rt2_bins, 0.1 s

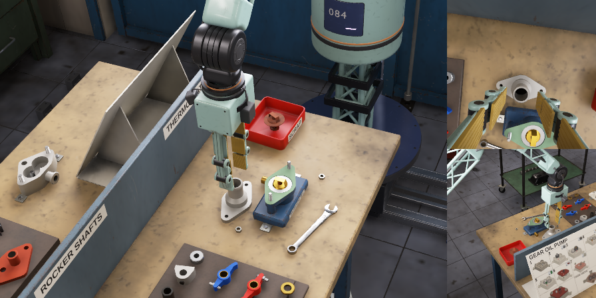R 915 16 110, 0 0 -100, -100 0 0, 60. Camera 1946 617 1296, -63 -38 -68, -44 89 -9

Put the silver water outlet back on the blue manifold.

0 128 128 126 128 128 128 168
